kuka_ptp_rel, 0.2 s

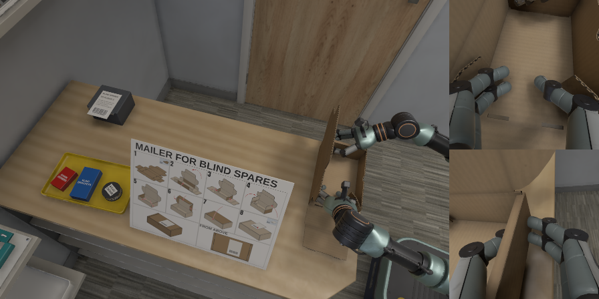R joints 23 -9 81 19 -51 70, 715 -84 28, 76 38 -52, 35 -92 -17, 5, tips 0 -11 143, 12 11 145, -12 11 144. L joints 41 1 60 46 -88 17, 661 83 28, 18 -71 -69, -97 -24 -1, 31, tips 0 22 144, 12 -27 146, -12 -25 146. Torso joints 653. Base. Camera 806 591 905, 22 -49 -84, -90 -43 1

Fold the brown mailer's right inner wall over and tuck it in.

R: PTP_REL {A1 -0.02, A2 -0.05, A3 0.06, A4 -0.08, A5 -0.02, A6 0.01}
R: GRIP(0.0)
L: PTP_REL {A1 0.51, A2 -1.05, A3 -1.48, A4 -0.09, A5 0.92, A6 -0.36}
L: GRIP(0.9)
L: SET_thumb({thumb_x 0.0, thumb_y -4.9, thumb_z -1.8})
L: SET_index({index_x 0.0, index_y 5.5, index_z -2.1})
L: SET_middle({middle_x 0.0, middle_y 6.3, middle_z -1.0})
